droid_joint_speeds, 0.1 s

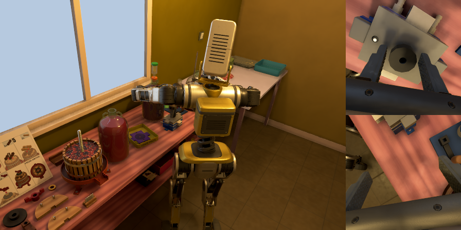R joints 65 11 -55 62 -100 96 -76, 509 -18 181, -21 39 -90, 88 48 0, 103. L joints 63 36 -80 102 64 -91 -50, 424 143 99, 3 6 -100, 91 -42 0, 49. Torso joints 442. Base. Camera -1074 324 999, 85 -10 -52, -8 -99 7

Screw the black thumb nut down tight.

[0.00, 0.00, 0.00, 0.00, 0.00, 0.00, 0.00, 0.06, -0.19, -0.09, 0.27, -0.12, -0.03, -0.21, 1.99, 0.55, 0.001, 0.000, 0.000, 0.00]
